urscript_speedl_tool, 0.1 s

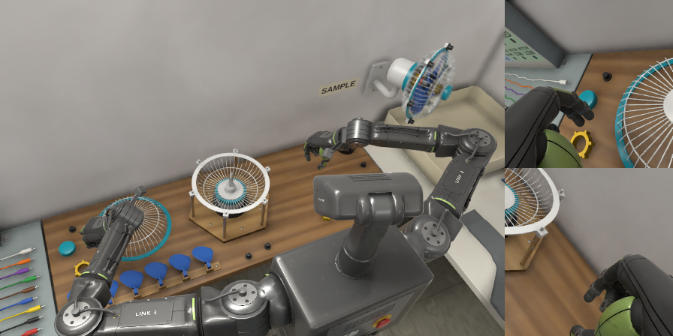R 255 1047 941, 0 100 0, -69 0 72, 18, tips 15 24 124, 15 70 126, 6 43 74, -10 40 66, -21 40 59. L -350 1130 681, -1 100 0, 95 1 -30, 66, tips 15 -7 124, 23 -87 125, 6 -88 125, -10 -40 66, -21 -39 59. Base. Camera 1222, 4 76 65, 100 -6 0

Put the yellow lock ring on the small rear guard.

speedl(in_tool([0.000, 0.000, 0.000, 0.00, 0.00, 0.00]), a=5) # right
rq_move(208) # right
set_thumb([0.000, 0.000, 0.000]) # right
set_index([0.000, 0.000, 0.000]) # right
set_middle([0.000, 0.000, 0.000]) # right
set_ring([0.000, 0.000, 0.000]) # right
set_little([0.000, 0.000, 0.000]) # right
speedl(in_tool([-0.147, -0.145, 0.107, -0.02, -0.01, -0.77]), a=5) # left
rq_move(79) # left
set_thumb([0.000, 0.000, 0.000]) # left
set_index([0.000, 0.000, 0.000]) # left
set_middle([0.000, 0.000, 0.000]) # left
set_ring([0.000, 0.000, 0.000]) # left
set_little([0.000, 0.000, 0.000]) # left
set_base([0.000, 0.000, 0.00])
